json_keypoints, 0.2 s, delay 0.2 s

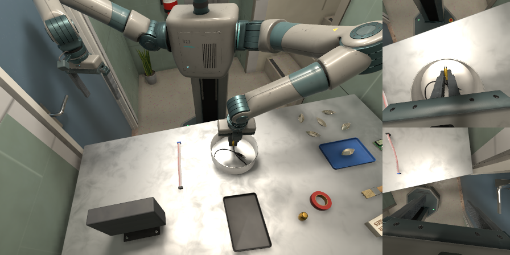R 427 -352 228, 0 0 -100, 0 -100 0, 128. L 455 178 22, -17 -3 -98, -18 98 0, 10. Base. Camera 929 167 733, -59 -20 -78, -19 98 -10
{"right": {"points": [427.2, -352.3, 347.6, 426.9, -278.1, 227.8, 427.0, -426.1, 227.5]}, "left": {"points": [475.8, 182.2, 140.0, 452.3, 193.0, 21.9, 457.5, 163.9, 21.9]}, "base": [0.0, 0.0, 0.000]}

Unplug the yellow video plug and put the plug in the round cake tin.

{"right": {"points": [427.2, -352.2, 347.6, 427.0, -278.0, 227.7, 427.0, -426.0, 227.5]}, "left": {"points": [475.5, 182.0, 140.1, 450.7, 200.2, 22.0, 458.6, 156.3, 22.0]}}
